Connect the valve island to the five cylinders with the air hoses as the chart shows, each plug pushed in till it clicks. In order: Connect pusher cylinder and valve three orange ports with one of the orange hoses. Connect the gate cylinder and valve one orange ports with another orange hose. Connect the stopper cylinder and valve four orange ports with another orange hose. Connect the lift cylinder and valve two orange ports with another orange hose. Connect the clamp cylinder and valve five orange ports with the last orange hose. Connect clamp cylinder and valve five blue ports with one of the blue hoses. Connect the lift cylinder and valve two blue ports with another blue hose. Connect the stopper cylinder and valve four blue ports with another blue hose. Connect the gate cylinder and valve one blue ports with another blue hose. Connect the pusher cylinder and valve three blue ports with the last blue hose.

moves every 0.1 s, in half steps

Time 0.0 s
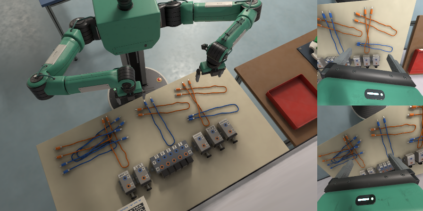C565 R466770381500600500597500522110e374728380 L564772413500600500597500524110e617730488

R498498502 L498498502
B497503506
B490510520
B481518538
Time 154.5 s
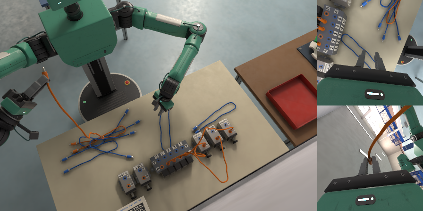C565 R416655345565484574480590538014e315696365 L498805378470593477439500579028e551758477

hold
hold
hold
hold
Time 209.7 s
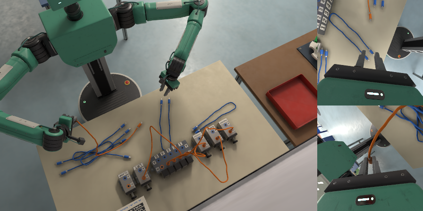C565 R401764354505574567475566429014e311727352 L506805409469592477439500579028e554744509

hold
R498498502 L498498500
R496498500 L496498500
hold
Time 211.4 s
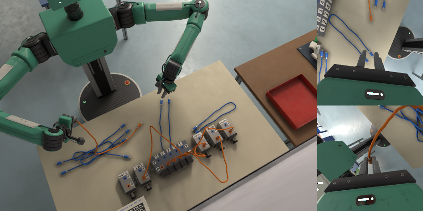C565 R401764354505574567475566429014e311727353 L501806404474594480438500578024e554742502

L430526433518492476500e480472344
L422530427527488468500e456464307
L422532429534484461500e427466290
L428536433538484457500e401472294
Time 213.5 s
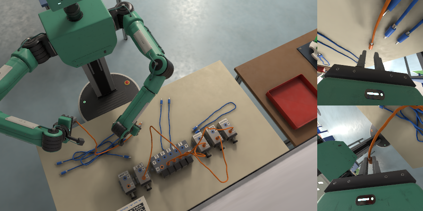C565 R401764353505574567475566429014e311727353 L469836373531585543419500559024e503748415

hold
L502506504
L501514506500502500500
L503524508502502498500
L503530508502502498500
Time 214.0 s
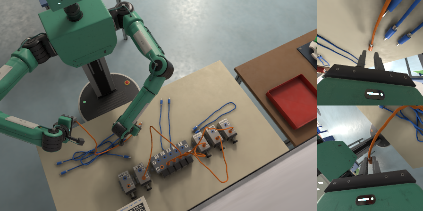C565 R401764353505574567475566429014e311727353 L469839374532584543419500559024e503750415

L503532506
L503530506
L501524506
L502516504
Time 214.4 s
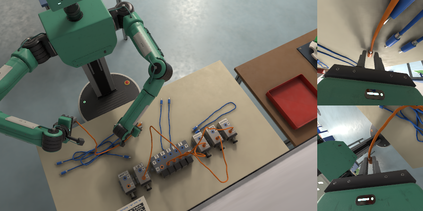C565 R401764353505574567475566429014e311727353 L469846374532584544420500560024e502754414

hold
hold
hold
hold
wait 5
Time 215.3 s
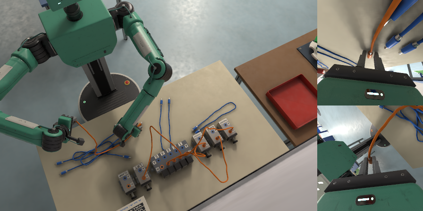C565 R400764353505574567475566429014e311727353 L469846374533584544420500560024e502755414

L502500502500500500476
R502502500 L502494502
R511514489496502498500 L502472502
R524530476493504493500 L502446502496500502500
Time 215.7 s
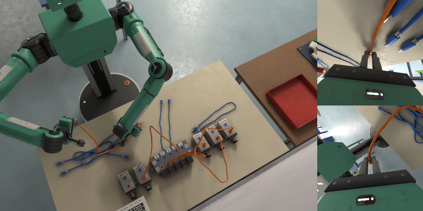C565 R402767351506575566475565428014e312728352 L470843374533584544420500560013e502753415

R538548461485506487500 L500422498485494509500
R549564446478508482500e523518488 L503410492472486518500
R558572439470512475500e515518491 L510416483459478526500
R562574435465516471500 L516432477449476531500
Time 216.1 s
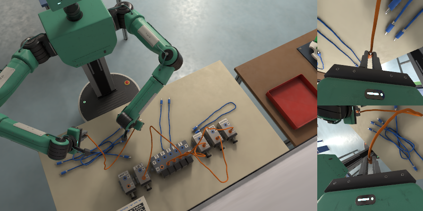C565 R413781339522583552479556420014e315731350 L471826371516595525413501550013e514741423

R558572435461520468500 L523448470445474531500e587470580
R556566435457524468500 L530456461443474529500e579484582
R554562437455526468500 L538466455441474525500
R554560439455528470500 L547472452440474523500
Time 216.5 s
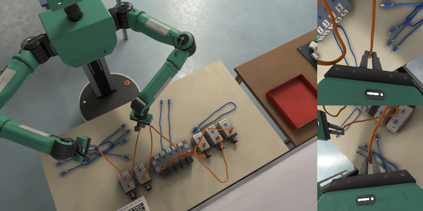C565 R425795325547586520475535410014e313737350 L478817362496599484405501532013e532737441

R552558439456532472500 L551478447440474521500
R550556440458532472500 L554482443438474516500
R548552442460532474500 L554490439441476513500
R543548448462530476500e535496489 L552496439443478509500
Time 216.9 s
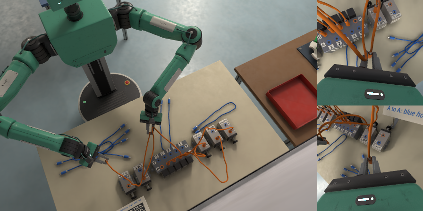C565 R435808312562576483458514410014e314741349 L489814350493582444401500514013e542743455

R542544454466528479500 L548504436449480505500
R542542460470524479500e533560487 L544514436453482504500
R540544460474522481500 L540522433458484502500
R536544457477522484500e526622498 L532532433466486501500e485586487
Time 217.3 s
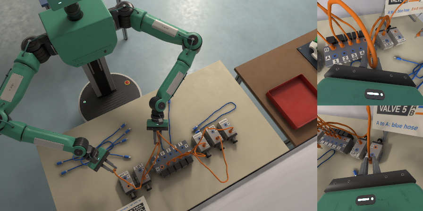C565 R444817302566562458445503417014e320751347 L499817336499560420400500501013e544758458

R536544459481518486500 L524542432476490500500
R533542467489512491500 L515544443486494501500
R526532476 L508538459
R517516490 L502522478
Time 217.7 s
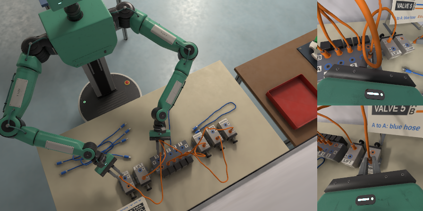C565 R450826295566555449439501421014e327768347 L502826325502553415400499498013e539770453

R504504498498500500500
L498500502
hold
hold
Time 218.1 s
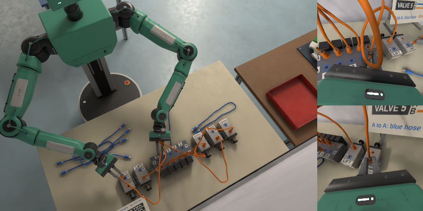C565 R450826295566555449439500421014e327769348 L501826324502553415400500498013e538771452

hold
hold
R502496502 L498500500
hold
